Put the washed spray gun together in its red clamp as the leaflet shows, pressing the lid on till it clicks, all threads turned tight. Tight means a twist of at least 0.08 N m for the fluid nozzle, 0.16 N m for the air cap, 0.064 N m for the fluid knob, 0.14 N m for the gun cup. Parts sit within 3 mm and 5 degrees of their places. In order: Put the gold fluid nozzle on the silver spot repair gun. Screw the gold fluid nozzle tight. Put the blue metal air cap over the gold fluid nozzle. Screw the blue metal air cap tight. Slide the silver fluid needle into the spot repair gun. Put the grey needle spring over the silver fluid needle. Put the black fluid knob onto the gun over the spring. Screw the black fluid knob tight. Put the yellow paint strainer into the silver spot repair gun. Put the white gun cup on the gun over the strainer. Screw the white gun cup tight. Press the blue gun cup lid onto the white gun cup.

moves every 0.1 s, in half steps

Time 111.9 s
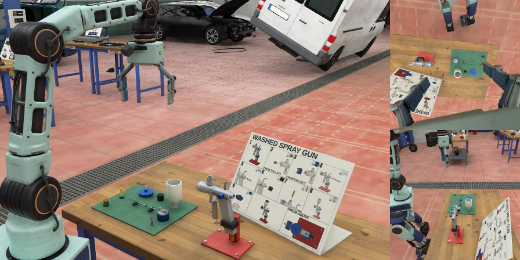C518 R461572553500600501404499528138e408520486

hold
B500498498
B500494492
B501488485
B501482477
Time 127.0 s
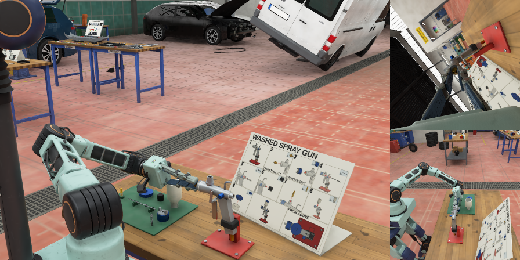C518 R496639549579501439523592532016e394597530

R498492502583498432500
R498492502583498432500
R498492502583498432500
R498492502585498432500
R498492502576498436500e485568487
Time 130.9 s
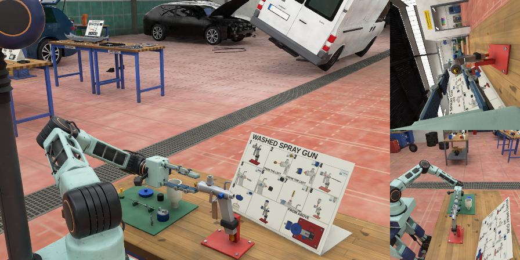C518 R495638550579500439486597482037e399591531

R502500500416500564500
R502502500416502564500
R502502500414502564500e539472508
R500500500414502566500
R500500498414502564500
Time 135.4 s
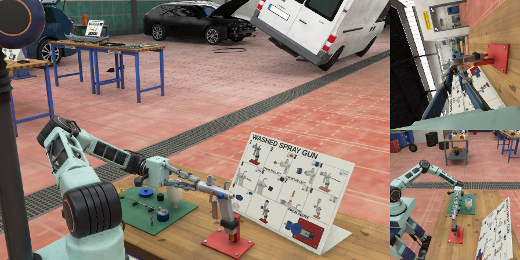C518 R496639549579501439498600499016e397592531

R500494502584498434500
R500494502584498434500e467558489
R500492502583498432500
R498492502583498432500
R498492502585498432500
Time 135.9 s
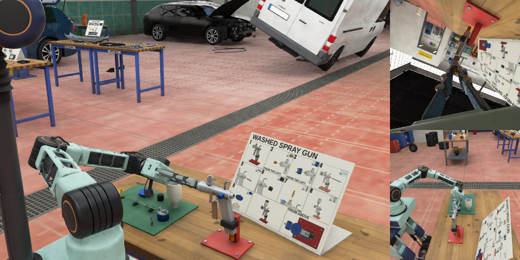C518 R496639549579502439550555567016e389606528

R498492502583498432500
R499492504567498444500
R499492504532498470500
hold
hold
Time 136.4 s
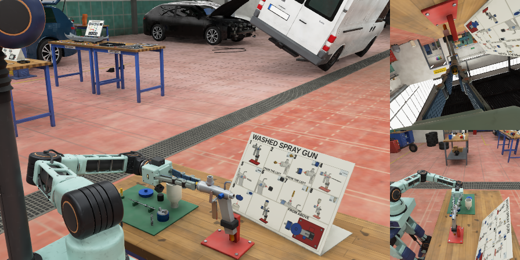C518 R496639549579502439561498579016e387615525

R500500500500500500500
hold
hold
hold
R498500500498500500521
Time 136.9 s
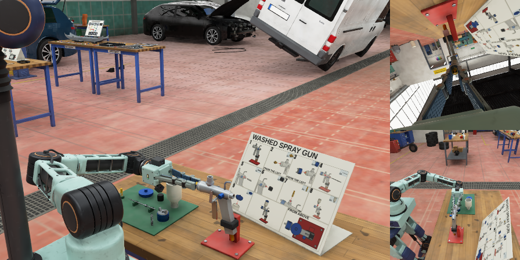C518 R496639549579502439561498579016e387615526

hold
hold
hold
hold
R502498500475500516500
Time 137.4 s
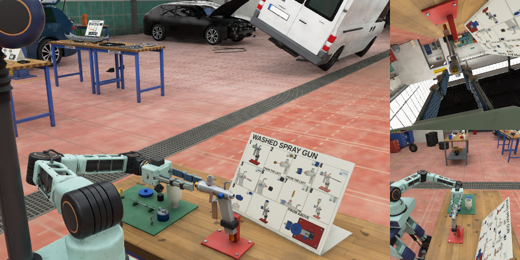C518 R496639549579502439561501579037e387615525

R500494502441500540500
R501494504424500556500
R500498502419500561500
R502500500419500561500
R502500500421502561500
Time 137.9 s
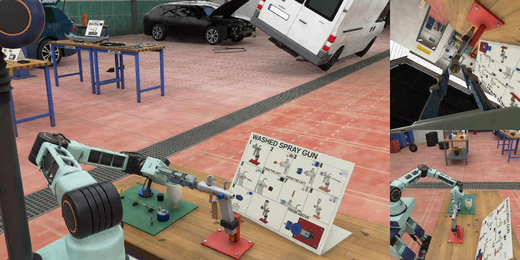C518 R496638549580500440537578550037e391602528

R500500500419502561500
R500500500419502561500e526458508
R500502498419502561500
R502500500419502561500
R502500500419502561500
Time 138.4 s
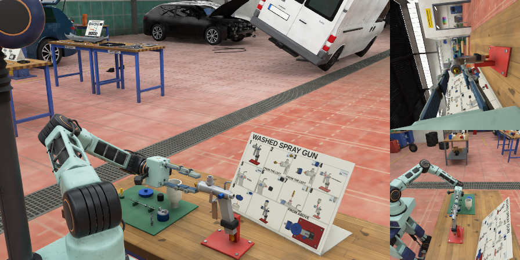C518 R496638550579500439483596478037e399590531

R500500500419502561500
R500502500419500561500
R500500500419500561500
R502500498419502561500e534474505
R502500498419502561500
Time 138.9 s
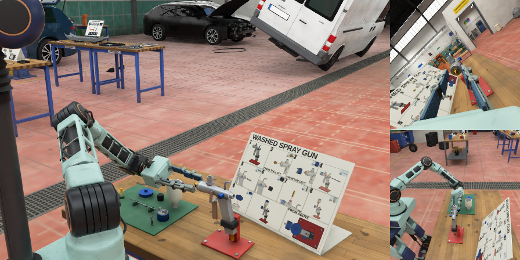C518 R496638549580500440443533425037e409581533

R500502500419502561500
R500502500419502561500
R500500500420502563500
R502500500420502563500
R502500500419500561500e530490504
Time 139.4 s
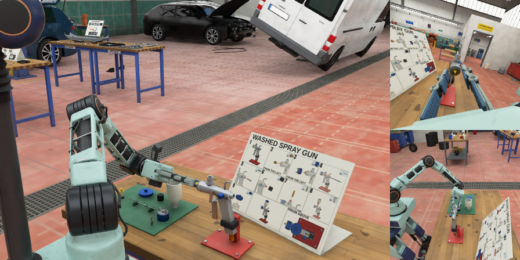C518 R496638550579501439451442435037e419576535

R500502500419500561500
R498500498444500543500
R502500500477500517500
hold
R500500500500500500463
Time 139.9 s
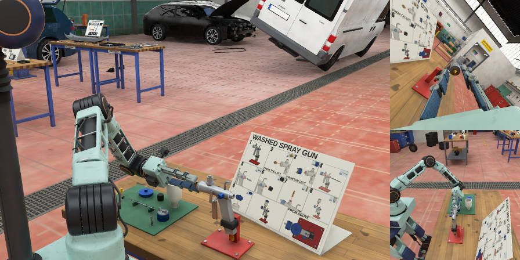C518 R496638550580500439469414459037e424574535

hold
hold
hold
hold
hold
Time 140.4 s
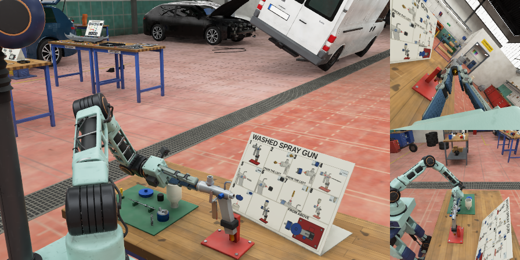C518 R496638549580501439469414459016e424574535

R500500500502502498500
R500500500524500480500
R500500500556500457500
R500498500575500442500
R500500500579500439500
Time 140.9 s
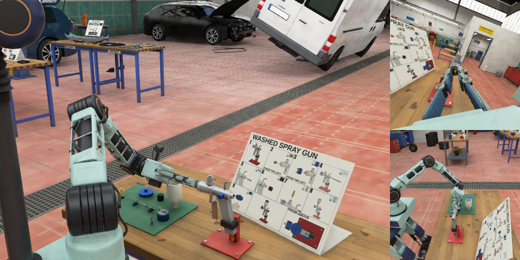C518 R496638549579501439446453430016e420576535

R500500500580498437500e460518497
R500500502580498437500
R500498502579498439500
R500498502581498439500
R501498504580498437500e457526493
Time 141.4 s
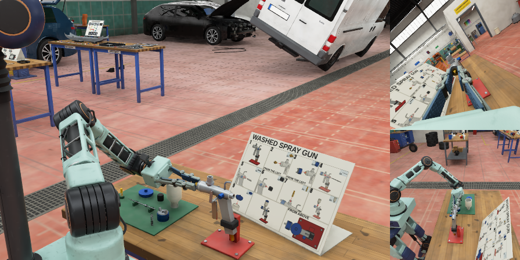C518 R496639549579501439445544429016e410580533

R501498504580498437500
R501498504578498438500
R501496504578498438500
R501496506580496437500
R501496506580496437500e461540490
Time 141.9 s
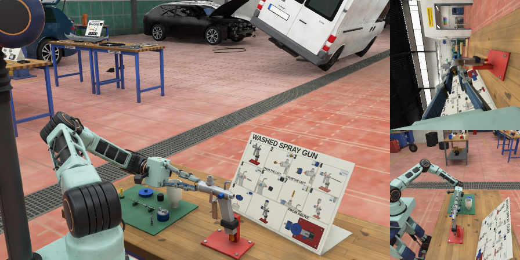C518 R496639549579501439489599488016e400589532

R501494506580498437500
R501494506580498435500
R501492506578496436500
R501492506578496436500e466556487
R501492506578496436500
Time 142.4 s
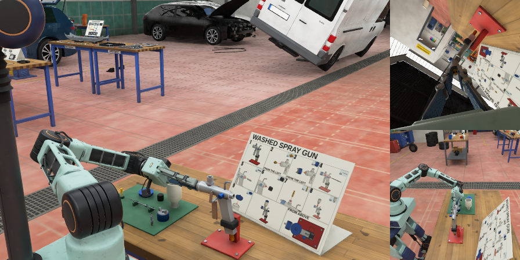C518 R496639549579502438543571557016e392601529

R501490506580498435500
R501490506578498436500
R501490506575498434500
R499490504555496451500
hold
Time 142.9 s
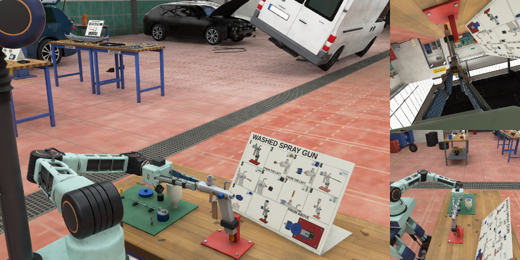C518 R496640549579502439561499579016e387614526

R499490504503498493500
hold
R500500500500500500500
hold
hold
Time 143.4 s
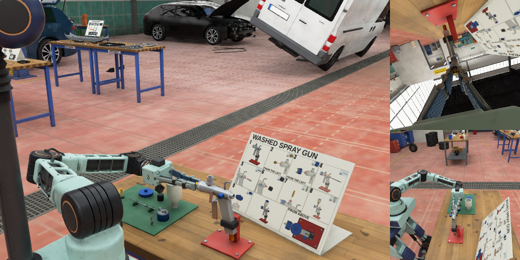C518 R496640549579502439561498579016e387614526

hold
hold
R498500500500500500521
hold
hold
hold
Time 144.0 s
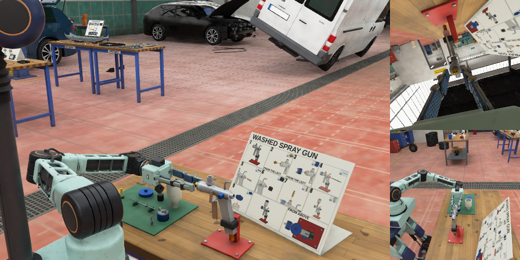C518 R496640549579502439561498579037e387614526

hold
hold
R502496500478500511500
R502492502446498535500
R501494504426500553500
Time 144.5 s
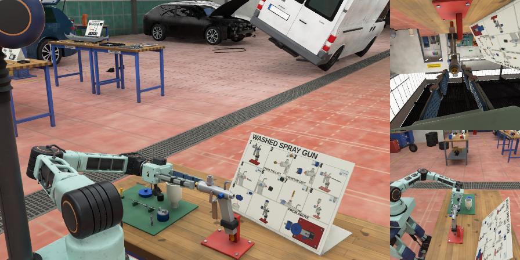C518 R496639549580500440558529576037e388611526

R500496502421502561500
R500500502419502561500
R500500500419502561500
R500500500419502561500
R502500500421502561500e526458508
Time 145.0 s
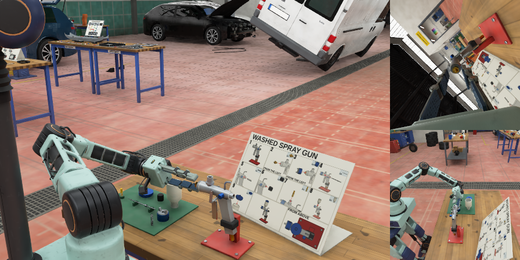C518 R496638550580500439520595525037e394597530

R502502498420502563500
R500502498419502561500
R500500500421500561500
R500500500421502561500
R502500500419502561500
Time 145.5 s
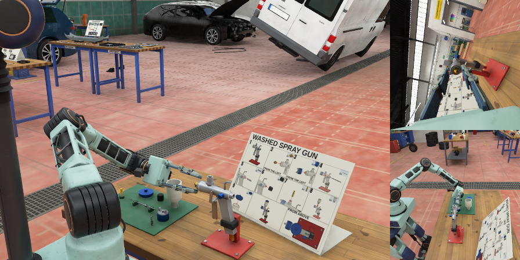C518 R496638549579500439464581454037e403586532

R502500500419502561500
R500502498421502561500
R500502498421500561500e532480505
R502500500419500561500
R500500500419502561500
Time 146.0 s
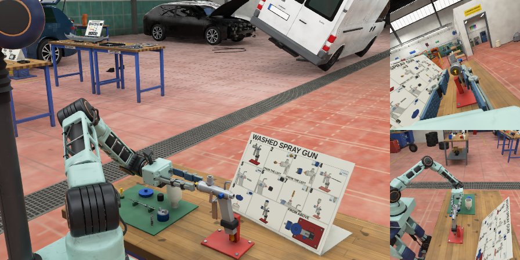C518 R496638549580500439439499420037e413579534

R500500500419502561500
R500502500419500561500
R502500498421500561500
R502500500421502561500e530490504
R500500500437502547500
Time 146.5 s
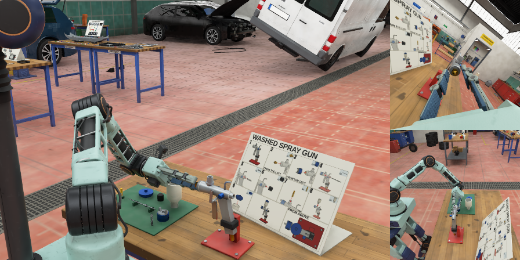C518 R496638549579500439464420453037e423575535

R498502500468500523500
hold
hold
R500500500502500500463
hold
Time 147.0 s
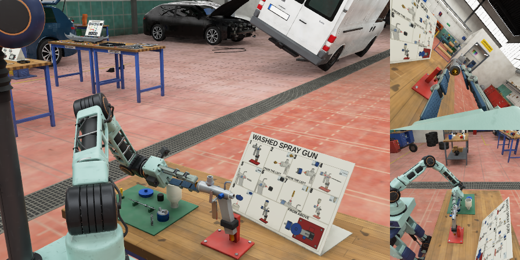C518 R496638549579500439469414459030e424574535

hold
hold
hold
hold
R500500500517500486500
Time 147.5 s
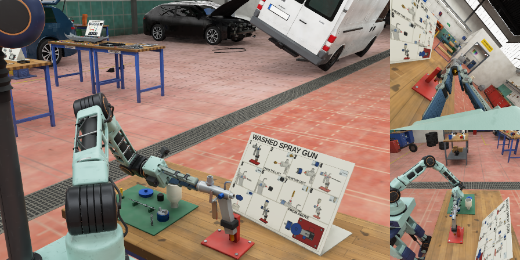C518 R496638549579501439468415458016e424574535

R500498500551500460500
R500498500575500442500
R500498500582500437500
R500498500582500437500
R502498502582498437500e458520495
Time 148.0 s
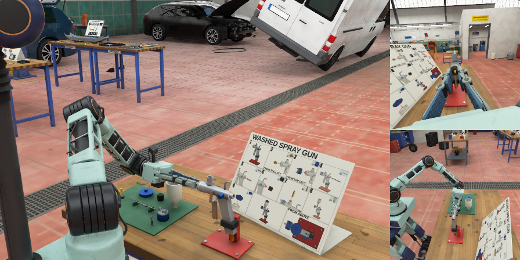C518 R496638549579501439439487422016e417577534

R502498502580498437500
R502498502582498437500
R503498503582498437500
R503498503582498435500
R503498503580498435500
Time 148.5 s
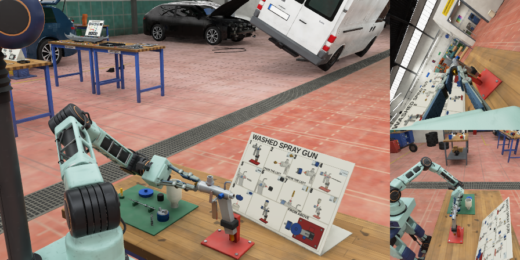C518 R496639549579501439458574447016e407583533

R503496503582498435500e457538493
R503496503582496435500
R503496505582496435500
R503494505582498435500
R503494505580498435500
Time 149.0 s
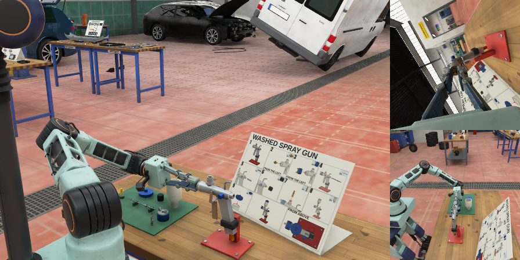C518 R496639549579501438514597519016e397593531

R503492505582496435500
R503492505580496435500
R503492505579496433500e471560488
R501492506581496433500e470566486
R501490506572496439500
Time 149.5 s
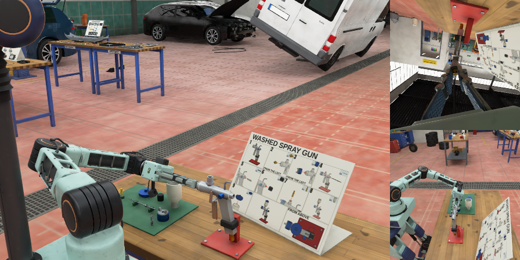C518 R496640549579502439557536574016e389606528

R501490506559498450500
R501490504545498461500
R501490504532498470500
R501490504520498479500
R501490504508498488500
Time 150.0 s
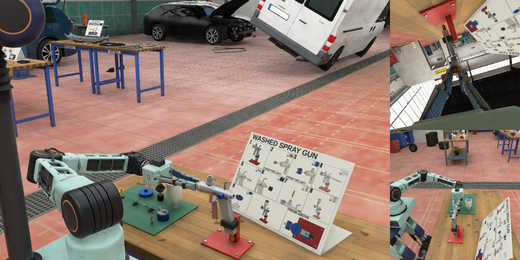C518 R496640549579502439561494579016e387614526

hold
hold
R500500500500500500500
hold
hold
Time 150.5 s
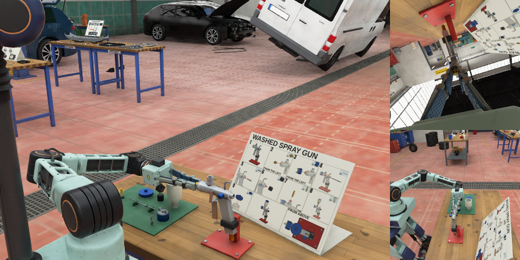C518 R496640549579502439561494579016e387614526

hold
R500500500500500500518
hold
hold
hold
